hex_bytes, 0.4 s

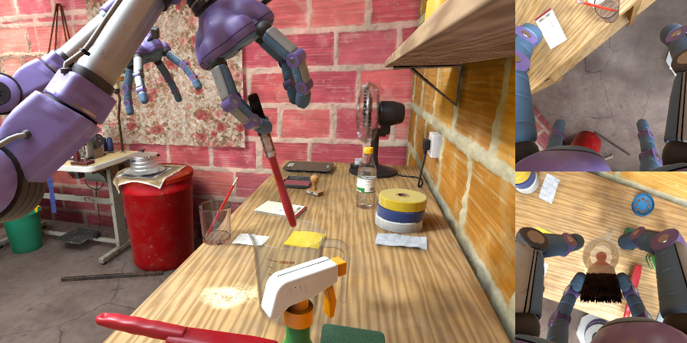R 33 46 576, 54 84 3, -56 38 -73, 75, tips 0 -46 179, 46 0 179, 0 48 179, -47 -1 179. L -271 44 1024, 30 95 -10, -18 -5 -98, 195, tips 0 110 179, 110 0 179, 0 -110 179, -110 0 179. Camera 419, -1 25 97, 100 2 0

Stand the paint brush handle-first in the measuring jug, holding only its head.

6D0943AAD800800800B2380080080080080080080080080080880F7EA801800800800800800000800800800800800800800800800800800800
